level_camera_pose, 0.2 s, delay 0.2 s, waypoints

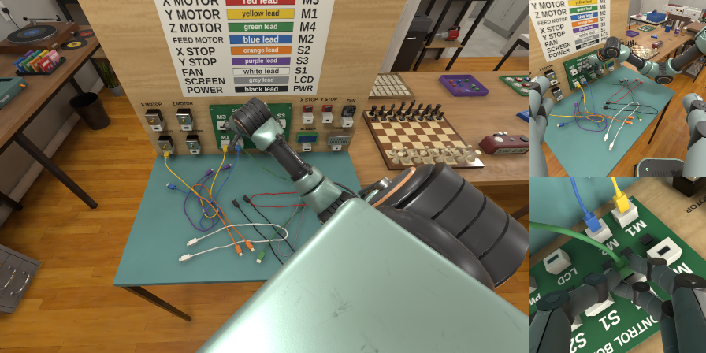R -83 509 596, -23 72 65, -85 -47 22, 0, tips 0 -5 142, 12 18 148, -12 1 141. L -352 192 113, 70 29 65, 68 0 -73, 126, tips 0 75 145, 12 -74 147, -12 -74 147. Base. Camera 687, 0 78 62, 100 0 0
R479627399477572565415453522000t500500500i500500500m500500500 L412548278570529565568500427126t500500500i500500500m500500500 B500500500

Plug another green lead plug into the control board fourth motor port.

R479627403478572566414454523000t500521487i500469485m500496498
